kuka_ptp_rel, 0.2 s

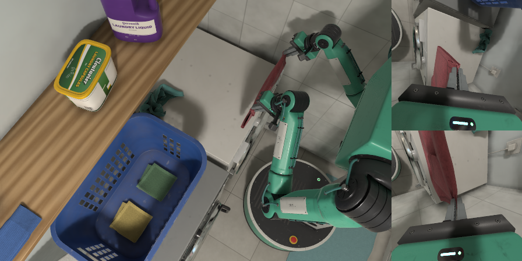R joints -11 1 14 140 9 -97 82, 421 -325 298, 53 -2 -84, 84 -2 54, 4. L joints 17 5 -58 123 -11 -109 -37, 428 -29 299, 55 -2 -84, 84 -1 55, 3. Torso joints 941. Base. Camera 362 536 1403, 19 -31 -93, -87 -49 -2

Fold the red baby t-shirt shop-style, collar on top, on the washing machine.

R: GRIP(6.0)
L: GRIP(1.8)
